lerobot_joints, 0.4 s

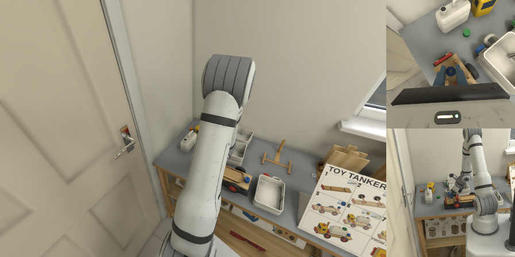R joints 72 29 133 99 26 33, 290 -406 868, 52 -20 -83, -34 -94 2, 23. Torso joints 491. Base. Head -51 39. Camera -22 83 1533, 49 -60 -63, -78 -63 0
{"j1.pos": 72.4, "j2.pos": 28.8, "j3.pos": 132.8, "j4.pos": 98.8, "j5.pos": 25.9, "j6.pos": 32.6, "grip.pos": 21, "t1.pos": 490.8, "forward.pos": 0.0, "left.pos": 0.0, "turn_left.pos": 0.0, "pan.pos": -50.9, "tilt.pos": 39.0}

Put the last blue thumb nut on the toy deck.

{"j1.pos": 72.3, "j2.pos": 29.6, "j3.pos": 132.7, "j4.pos": 100.3, "j5.pos": 25.9, "j6.pos": 31.0, "grip.pos": 12, "t1.pos": 490.8, "forward.pos": 0.0, "left.pos": 0.0, "turn_left.pos": 0.0, "pan.pos": -50.9, "tilt.pos": 39.0}
